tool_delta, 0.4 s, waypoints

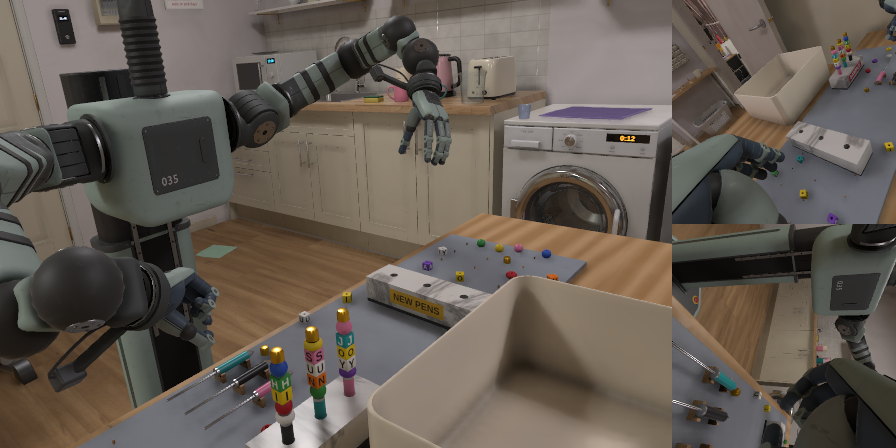R -167 301 534, 55 79 29, -25 -18 95, 8, tips 15 25 90, 15 54 91, 5 36 63, -8 34 56. L 130 192 932, -32 94 -12, -38 -1 92, 81, tips 13 10 103, 18 -89 104, 3 -89 105, -11 -90 102. Base. Camera 410, -3 32 95, 100 8 0

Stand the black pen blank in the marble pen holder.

R526491548480500447501t500500500i500500501m500500500r500500500 L500500500500500500500 B500500500
